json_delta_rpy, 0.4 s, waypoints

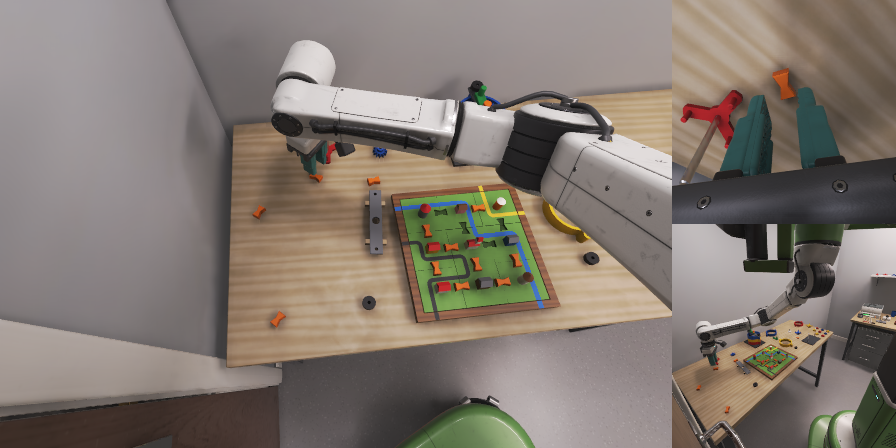R 877 -4 63, 0 0 -100, -41 91 0, 24. Base. Head -30 65. Camera 495 165 646, 37 -21 -91, -50 -87 0

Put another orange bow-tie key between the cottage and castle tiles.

{"arm": {"position": {"x": 0.1, "y": 0.2, "z": -43.7}, "rotation": {"roll": 0.0, "pitch": 0.1, "yaw": 5.4}, "grip": 0.25}, "base": {"forward": 0.1, "left": 0.0, "turn_left": 0.0}, "head": {"pan": -0.1, "tilt": -0.1}}
